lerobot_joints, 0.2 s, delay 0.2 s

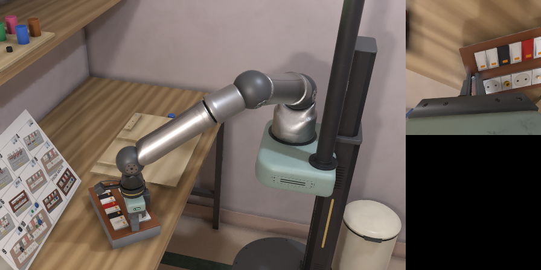R joints -75 63 -42 77 45 57 173, 432 491 56, 1 0 -100, 53 -85 0, 7. Torso joints 529. Base. Camera 23 1431 996, 19 -83 -53, -97 -24 2
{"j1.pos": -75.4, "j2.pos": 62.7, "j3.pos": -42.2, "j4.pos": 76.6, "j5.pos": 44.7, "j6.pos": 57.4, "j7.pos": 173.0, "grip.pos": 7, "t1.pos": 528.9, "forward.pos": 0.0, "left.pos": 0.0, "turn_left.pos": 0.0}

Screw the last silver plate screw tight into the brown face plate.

{"j1.pos": -75.5, "j2.pos": 62.6, "j3.pos": -42.1, "j4.pos": 76.6, "j5.pos": 44.6, "j6.pos": 57.3, "j7.pos": 172.7, "grip.pos": 20, "t1.pos": 528.8, "forward.pos": 0.0, "left.pos": 0.0, "turn_left.pos": 0.0}
